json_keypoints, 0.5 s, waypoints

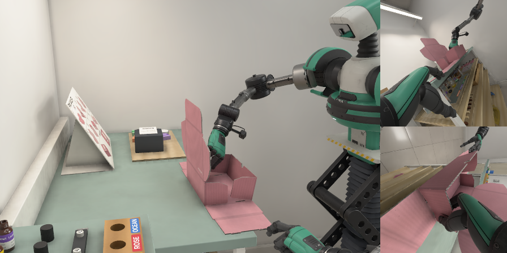R 569 -116 901, 67 -19 -72, 0 97 -25, 0, tips 16 43 123, 22 57 125, 6 54 124, -10 43 56, -22 42 51. L 477 329 828, 27 -66 -71, -28 65 -71, 90, tips 15 5 125, 24 -99 126, 6 -99 125, -10 -40 66, -22 -39 60. Base. Camera 897 1092 1377, -22 -94 -25, -97 23 -1
{"right": {"points": [488.3, -93.8, 987.1, 568.5, -126.0, 903.3, 568.5, -106.7, 898.3], "thumb": [16.3, 42.8, 122.8], "index": [22.2, 57.4, 125.2], "middle": [5.8, 54.1, 124.4], "ring": [-10.0, 42.7, 55.9], "little": [-21.8, 41.9, 50.6]}, "left": {"points": [444.7, 407.3, 912.8, 461.4, 364.1, 789.3, 491.7, 292.9, 866.8], "thumb": [15.0, 5.4, 124.5], "index": [23.8, -99.3, 125.5], "middle": [6.3, -98.9, 125.4], "ring": [-9.9, -40.3, 65.9], "little": [-21.5, -39.0, 59.5]}, "base": [0.0, 0.0, 0.000]}

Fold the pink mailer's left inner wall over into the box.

{"right": {"points": [489.2, -94.9, 984.5, 568.8, -127.6, 900.2, 568.8, -108.3, 895.2], "thumb": [19.0, 62.4, 113.8], "index": [21.6, 47.1, 121.3], "middle": [5.7, 50.2, 123.2], "ring": [-10.3, 42.3, 56.4], "little": [-21.4, 41.9, 50.6]}, "left": {"points": [447.2, 402.4, 887.5, 464.1, 358.2, 764.4, 493.1, 287.2, 842.6], "thumb": [15.0, 5.4, 124.6], "index": [23.7, -98.6, 125.6], "middle": [6.2, -98.7, 125.4], "ring": [-9.9, -40.3, 65.8], "little": [-21.2, -39.0, 59.1]}, "base": [-0.1, -0.1, 0.000]}
